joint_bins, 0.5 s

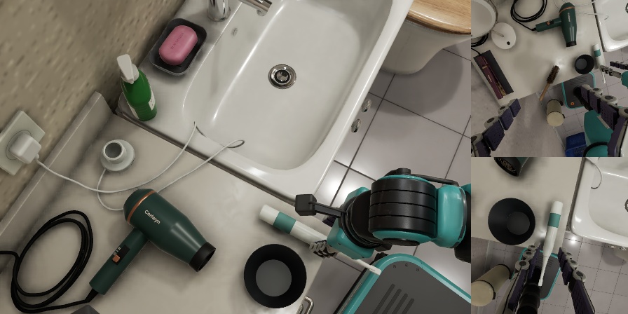R joints -30 35 153 -4 81 21, 465 59 79, 17 3 -98, 17 -98 0, 38. L joints 20 13 107 0 90 -20, 496 344 325, 0 0 -100, 0 -100 0, 116. Torso joints 224. Camera 483 253 827, 23 -26 -94, -78 -62 -2

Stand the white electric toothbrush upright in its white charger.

128 158 156 128 128 128 84 128 128 128 128 128 128 255 128
